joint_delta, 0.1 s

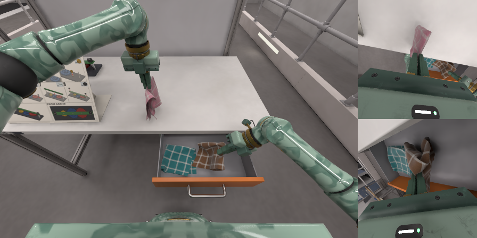R joints 19 46 -28 116 102 -92 64, 377 -175 832, -1 59 -81, -1 -81 -59, 3. L joints 98 23 -81 78 130 -121 96, 558 120 1033, 0 -1 -100, 0 -100 1, 4. Torso joints 317. Base. Head 0 52. Camera 149 0 1346, 62 0 -79, 0 -100 0

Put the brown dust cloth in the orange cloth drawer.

R494512509498511504487502 L500500500500500500500496 B500500500
